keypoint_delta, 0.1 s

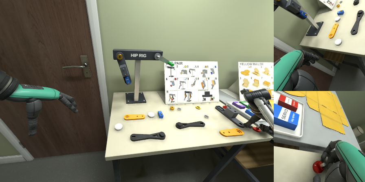R 641 404 355, 0 100 1, 95 0 -33, 26, tips 16 19 106, 16 75 107, 6 44 74, -10 40 66, -21 40 59. L -251 247 238, 0 100 0, -54 0 -84, 96, tips 15 12 123, 21 -106 124, 4 -106 125, -13 -107 122, -28 -104 102. Base. Camera 405, 2 48 88, 100 -4 0

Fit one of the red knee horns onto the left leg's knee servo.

R500500500505501499496501502t501505500i501495500m500500501r501500500l500500500 L500500500 B500500500
